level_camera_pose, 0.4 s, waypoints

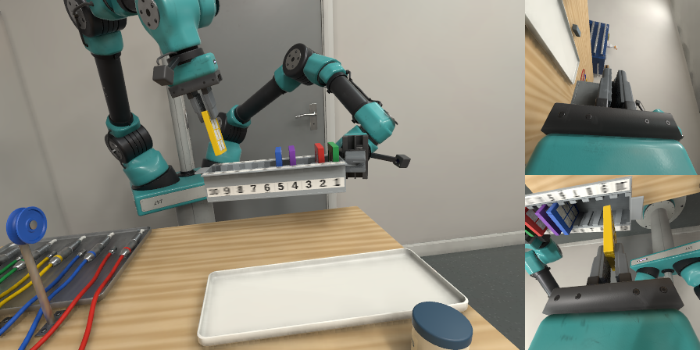R -113 10 560, 20 96 20, -98 19 6, 11. L 173 134 521, -32 0 -95, 0 -100 0, 8. Camera 291, -2 26 97, 100 9 0
R472503390520596520402519506011 L543533380468500405500400500008

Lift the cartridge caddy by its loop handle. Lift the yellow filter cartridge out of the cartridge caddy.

R466506391523595519403522506000 L543533380468500405500400499000
